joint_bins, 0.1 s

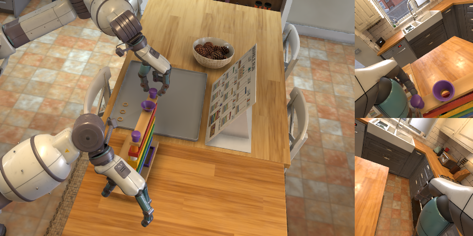R joints 143 65 -73 87 67 -98 43, 777 -553 288, 0 0 -100, 87 -50 0, 119, tips 21 -14 152, 30 130 154, 6 130 155. L joints 153 22 -87 85 82 -86 59, 816 -44 304, 0 0 -100, -100 8 0, 17, tips 18 -32 154, 28 -82 155, 9 -56 87. Torso joints 284. Base. Camera 816 -1384 1345, 6 75 -65, 99 3 12

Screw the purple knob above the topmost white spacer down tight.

128 128 128 128 128 128 128 255 128 128 128 128 128 128 128 128 128 128 128 128 128 128 128 128 24 128 125 127 128 131 127 128 128 128 128 128 128 128
